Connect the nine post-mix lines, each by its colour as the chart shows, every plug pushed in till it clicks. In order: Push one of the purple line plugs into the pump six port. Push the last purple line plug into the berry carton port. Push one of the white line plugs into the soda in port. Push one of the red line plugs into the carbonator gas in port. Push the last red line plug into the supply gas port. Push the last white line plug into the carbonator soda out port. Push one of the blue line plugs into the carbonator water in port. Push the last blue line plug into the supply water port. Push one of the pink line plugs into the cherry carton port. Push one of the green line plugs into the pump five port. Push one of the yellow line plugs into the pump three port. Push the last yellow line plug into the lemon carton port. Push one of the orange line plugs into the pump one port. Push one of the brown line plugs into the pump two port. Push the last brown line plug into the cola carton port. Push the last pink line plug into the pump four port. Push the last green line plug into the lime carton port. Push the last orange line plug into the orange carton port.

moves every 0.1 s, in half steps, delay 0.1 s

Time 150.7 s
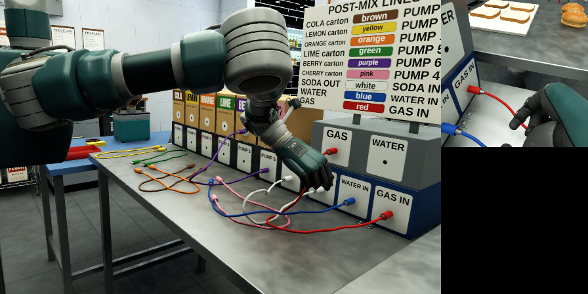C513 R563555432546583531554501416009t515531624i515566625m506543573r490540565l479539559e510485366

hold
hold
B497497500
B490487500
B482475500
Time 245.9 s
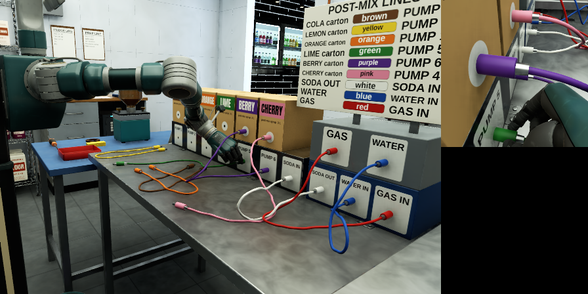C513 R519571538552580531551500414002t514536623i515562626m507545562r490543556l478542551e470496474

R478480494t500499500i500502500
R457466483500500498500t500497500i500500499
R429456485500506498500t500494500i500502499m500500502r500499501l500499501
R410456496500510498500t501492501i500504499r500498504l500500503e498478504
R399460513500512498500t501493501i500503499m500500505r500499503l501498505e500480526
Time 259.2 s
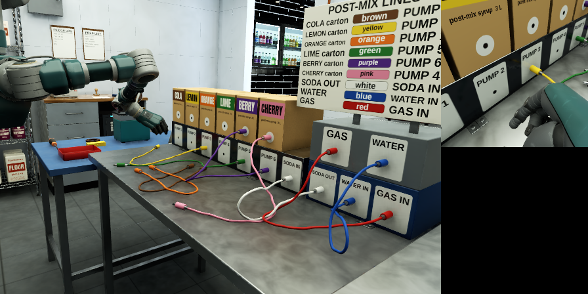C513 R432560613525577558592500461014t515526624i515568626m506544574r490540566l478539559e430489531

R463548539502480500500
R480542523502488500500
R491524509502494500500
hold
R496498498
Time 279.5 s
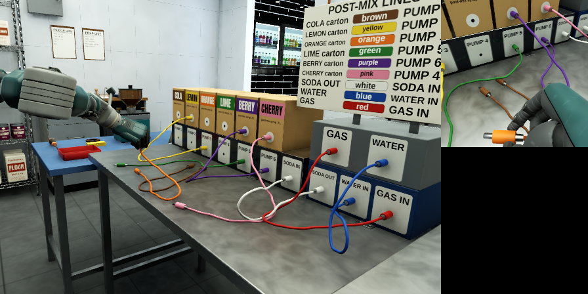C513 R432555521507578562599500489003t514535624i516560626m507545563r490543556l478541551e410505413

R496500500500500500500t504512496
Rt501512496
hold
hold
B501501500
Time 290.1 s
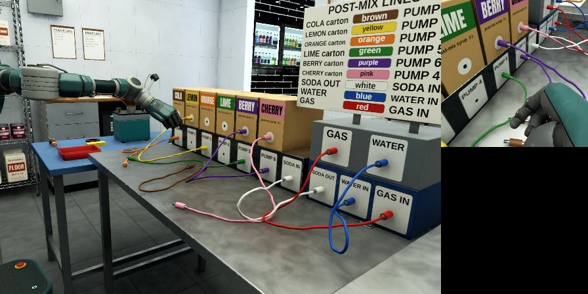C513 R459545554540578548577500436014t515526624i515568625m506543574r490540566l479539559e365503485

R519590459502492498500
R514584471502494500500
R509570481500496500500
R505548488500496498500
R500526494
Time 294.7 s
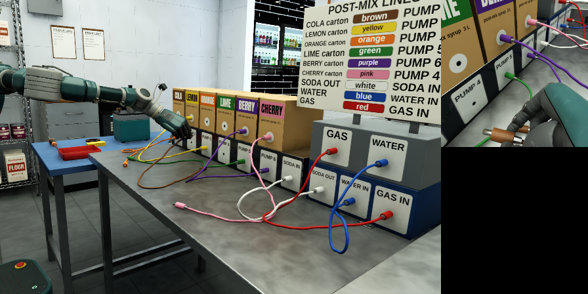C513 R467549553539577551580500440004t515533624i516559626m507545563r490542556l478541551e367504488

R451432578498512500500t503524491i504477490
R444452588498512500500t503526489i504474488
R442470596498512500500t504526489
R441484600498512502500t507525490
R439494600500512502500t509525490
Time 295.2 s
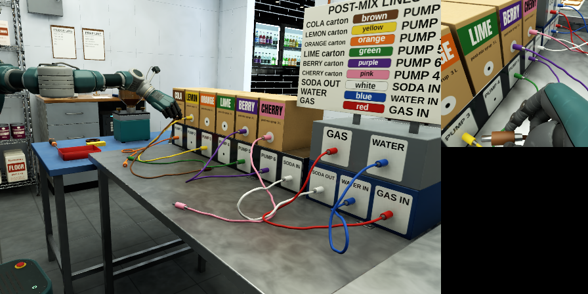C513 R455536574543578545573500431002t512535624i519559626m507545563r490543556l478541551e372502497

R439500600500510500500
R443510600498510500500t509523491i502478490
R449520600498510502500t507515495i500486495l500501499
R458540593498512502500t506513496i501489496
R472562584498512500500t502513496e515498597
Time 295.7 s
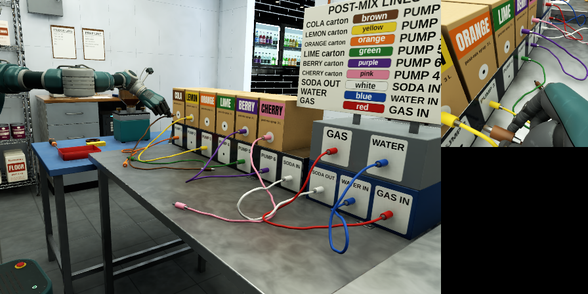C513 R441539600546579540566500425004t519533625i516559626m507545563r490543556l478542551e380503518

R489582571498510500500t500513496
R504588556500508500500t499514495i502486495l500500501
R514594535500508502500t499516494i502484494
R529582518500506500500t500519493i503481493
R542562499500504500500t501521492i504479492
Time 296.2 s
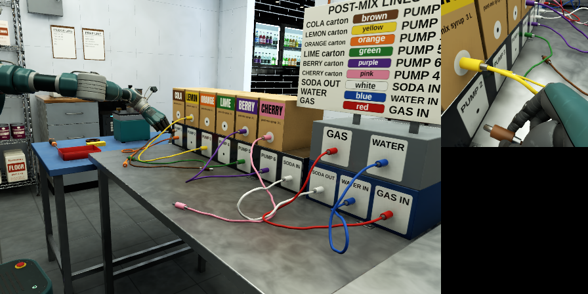C513 R442561615549580535559500419003t518534624i516560626m507545563r490543555l478542551e381508540

R551542478t502523491i505476490
R552526466t500525490i505473488
R546516467
R531510478t500522492i505476490
R513504489t501519493i504479492
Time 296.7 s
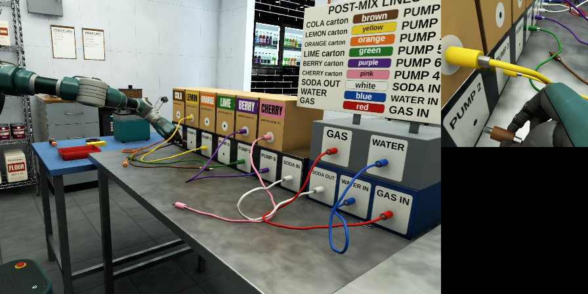C513 R455570609549580534558500418003t516534624i516559626m507545563r490543555l478542551e381513542

Rt500517494i503482493
Rt501520493i504479492
Rt500513496i501486495m500501499l501500500
Rt501512496
hold
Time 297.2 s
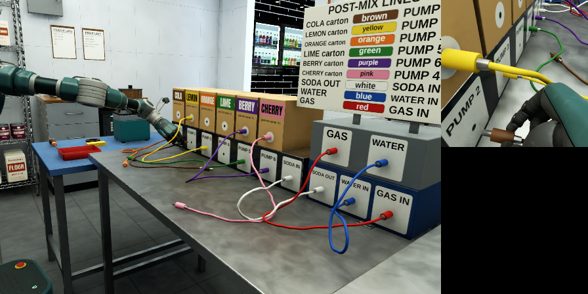C513 R456571609549580534558500418004t515533624i517559626m507545562r490543555l478542551e381513542

hold
R506498506500504502500
R515496511498506504500
R513496511498504504500
R507496510t502516495i503484494m500499501
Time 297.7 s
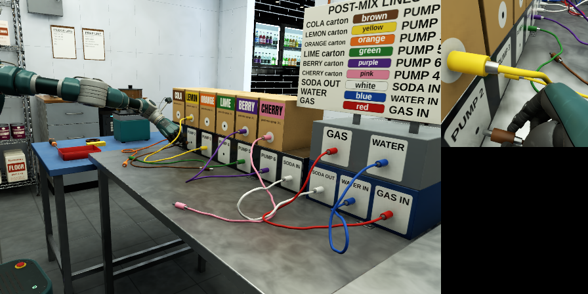C513 R458571610549581532555500417004t515533624i516559626m507546562r490543555l478542551e380513545

R504496506t502518494i503481493
R504496506t502516495i503483494
R504498504t501513496i502486495
R502498506
Rt503515495i503484494
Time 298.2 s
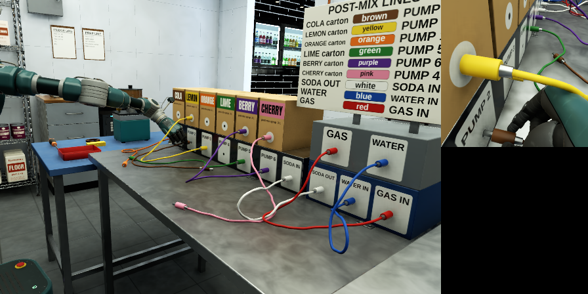C513 R460571611548582532555500416004t514533624i516559626m507545563r490543555l478542551e380514548

Rt504518494i504481493
Rt505520493i504479491
Rt505522492i504476490
Rt505525491i502474489
Rt506526490i504474488
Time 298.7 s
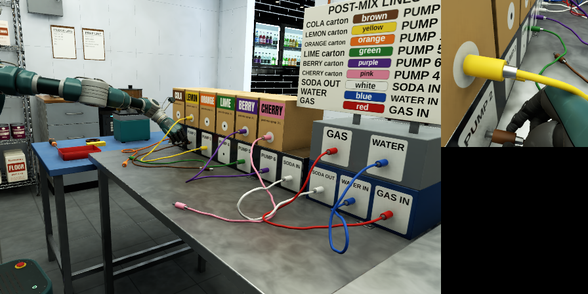C513 R461571611548582532555500417003t513533624i516558626m507545563r490543555l478542551e380514549

Rt505524491i504476490
Rt505522492i504477490
Rt504518494i503481493
Rt504520493i502479491
Rt504519494i503480492
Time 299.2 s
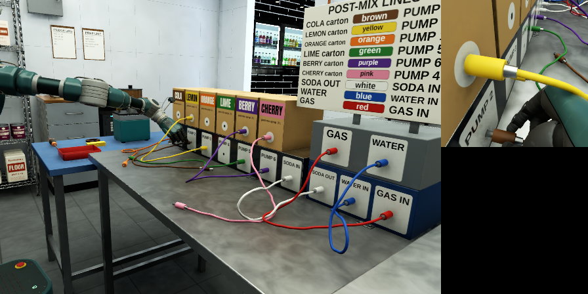C513 R460571612548581532555500417003t514534624i516559626m507545563r490543555l478542551e380514549

R496498502t505523492i503476490
R498498506t505527489i503472486
R500498506t506531486i504468483
R503498508500500500500t507535483i507465480
R505498510500504500500t508539479i509462477
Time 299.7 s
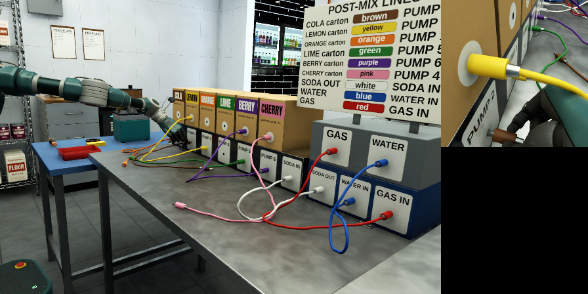C513 R461570612548582532555500417003t514534624i516558626m507545563r490543555l478542551e380514550

R505498514500506500500t509542476i510459473
R503498514500506500500
R503496514500506498500t509540477i510458473
R505498518500506498500t509539478
R505498516502506500500t510537479i510455472
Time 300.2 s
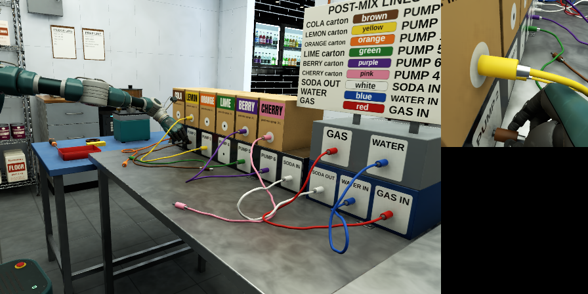C513 R462570614550582529550500413000t512538623i515561626m507545563r490543555l478542551e378514555

R503498514502502500500
Rt511534481i511453471
hold
hold
hold
hold
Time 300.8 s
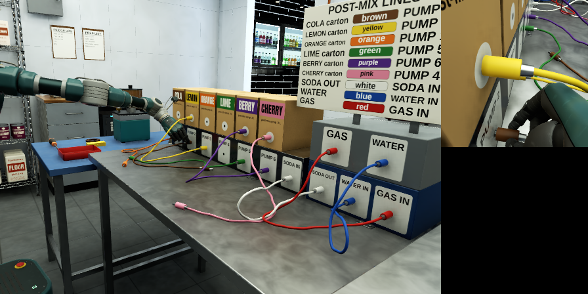C513 R462570614550582527548500412000t511539622i515563626m507545563r490543555l478542551e377515559

R503498514
R503498512
hold
hold
R497496508t509526488i508462481
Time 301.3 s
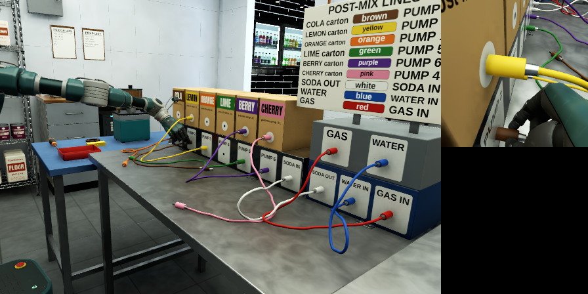C513 R463570615550582527548500412000t512539622i515563626m507545563r490543555l478542551e377515560

R492496505t503509497i502486496
R492496505t500499500i500501500
R490494505i500502500
R479482493t500498500i500501500
R466468478t499497500i500499499
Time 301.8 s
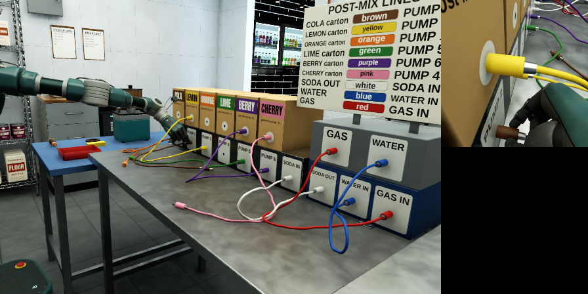C513 R461570615550582528549500413003t512539622i515568627m507545563r490543555l478542551e378514558

R451456461t500492501i500501499m500500502r500499501l500499501
R444450450t501491501r500499502l501498504
R440448442t502492501i500501499m500499507r500499505l500499503
R438448438t502496501i500498499m500499504r500499504l501498505
R436450438t502498501m499499507r500499506l500499503
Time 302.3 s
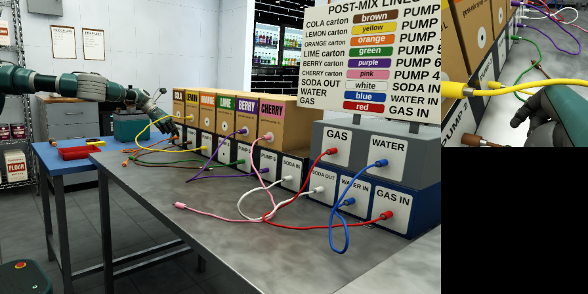C513 R448559604550582529549500413012t513529623i515569625m507544567r490542559l478541554e381508540

R438450440m499500505r500500504l500500503
R442456446i500499500m500500505r500501503l500500502
R451462451r500500502
R463470460i500499500
R474478470l501500501
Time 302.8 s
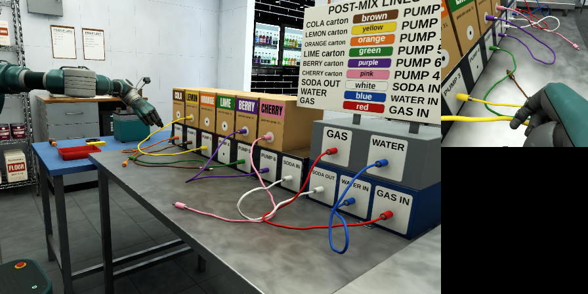C513 R434548590550581529549500413013t514527624i515567625m507543574r490541564l478540558e380504520

R485488485r500499501
hold
Rr500499501l500499501
Rr500500501
B500499501
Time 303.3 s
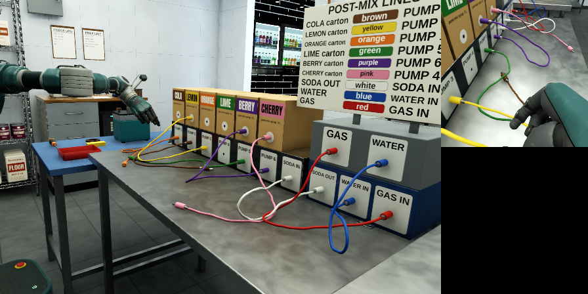C513 R432546587550582529549501413012t514527624i515566625m507543574r490540566l479539559e379503516

B498494506
R498498498 B495485516
B491473528
B488464538
B486457544
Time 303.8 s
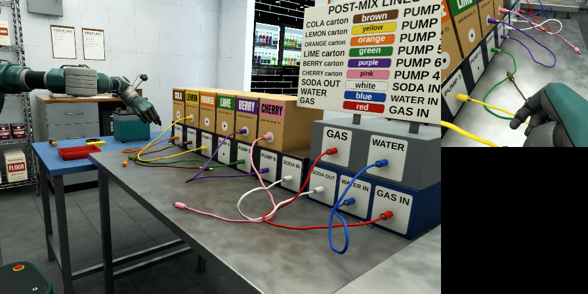C513 R433545590548582531554500416012t514527624i515566625m507543574r490540566l479539560e384503516

B485455548
B485455548
B487459544
B489465537
B492474528
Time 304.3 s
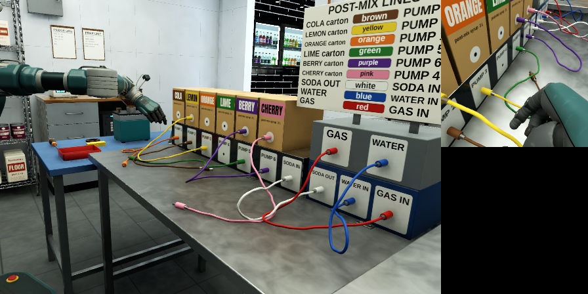C513 R437546598543582539567501426012t514527624i515566625m507543574r490540566l479539560e400503517

B495485517
hold
hold
hold
hold
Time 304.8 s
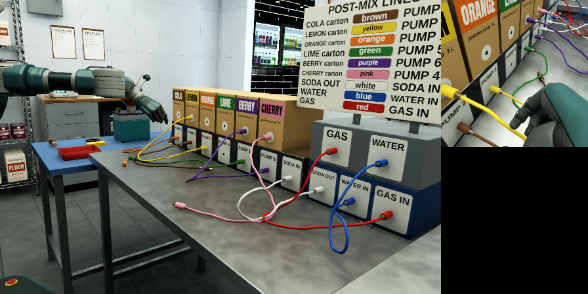C513 R437545601541582541570500429012t514527624i515566625m507543574r490540566l479539560e405503518

hold
hold
hold
hold
R509498483500510500500
R524500464502520498500
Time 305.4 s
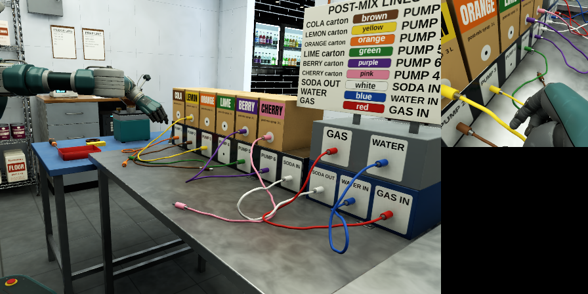C513 R437546600541582541570500428012t514527624i515566625m507543574r490540566l479539560e405503518

R536504445502528498500
R542508439502534498500
R546510435500538496500
R548512435500538496500
R548514435500538496500
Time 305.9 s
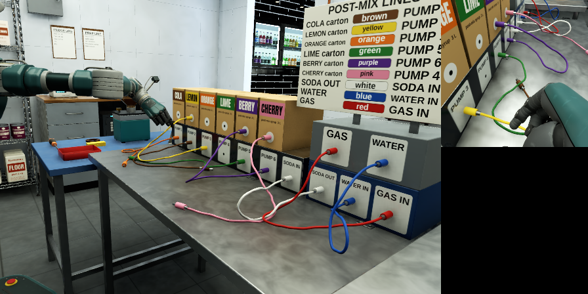C513 R448547586551581530549500413012t514527624i515566625m507543574r490540566l479539560e405504514

R548516435502538496500
R548516435502540496500
R550514434500540498500
R550514436500538498500
R550518436500538496500
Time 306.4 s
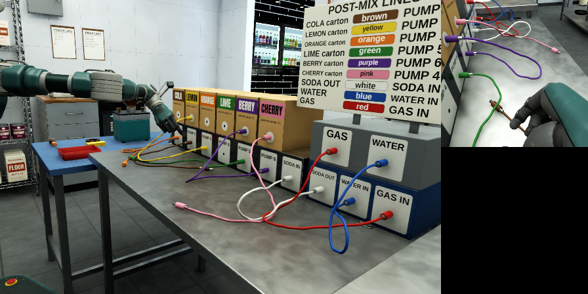C513 R461552569560579510516500401012t514527624i515566625m507543574r490540566l479539560e405506512

R548528437500538496500
R546536439500538496500
R538550445498534496500
R531558456498530496500
R520556469500524498500
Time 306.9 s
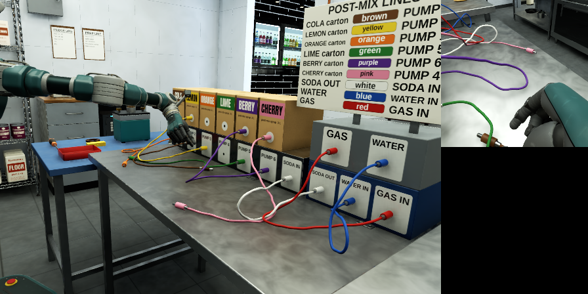C513 R474561552562577489483500402012t514527624i515566625m507543574r490540566l479539560e405510516

R511542479500516498500
R503522490
hold
hold
hold
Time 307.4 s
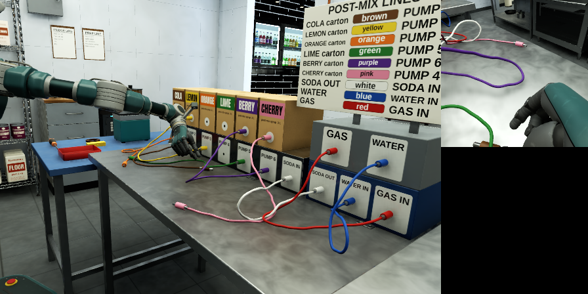C513 R478570547562576481471500404012t514527624i515566625m507543574r490540566l479539560e404514521

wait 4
R496520502
R498542504
R502550502
R508540499
R516524495502500500500
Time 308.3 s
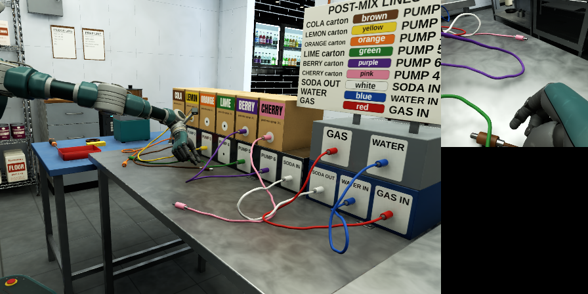C513 R479577547561576481471499404012t514527624i515566625m507543574r490540566l479539560e404517524

R522510493
R523502490
R520502493
R510506495
R502510498
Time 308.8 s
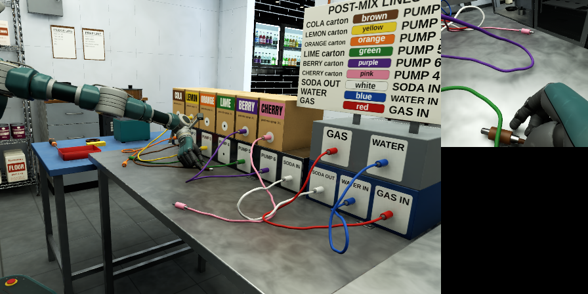C513 R485581546561577481470500404012t515527624i515566625m507543574r490540566l479539560e402520530

hold
R498508498t499502500i500498500
Rt499504500i500496500
hold
Rt498504500
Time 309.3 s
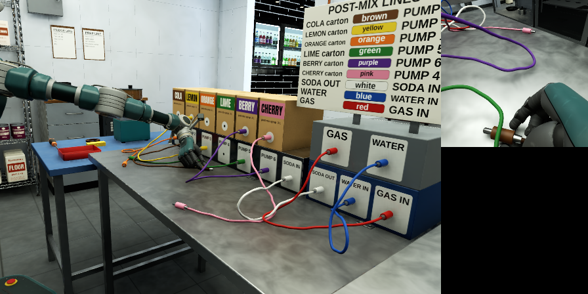C513 R485581546562576481471500404011t517529624i515566625m507543574r490540566l479539560e402521531

Rt498504500i500496500
Rt498505500i500496500
Rt498505500i500495500
Rt498506500i500495500
Rt498505499i500495499
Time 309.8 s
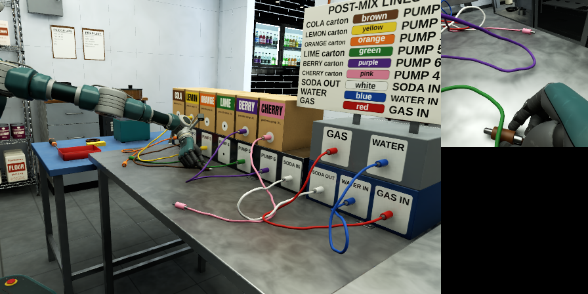C513 R485581546562576481470500404005t517533625i516563626m507543574r490540566l479539560e402521532

Rt499516495i502485495m500500498r500500498l500501498
Rt500526490i504475490m500500497r500500497l501500497
Rt501529488i505473488
Rm500500497r500500497l501501497
Rm500500497r500500497l501501497
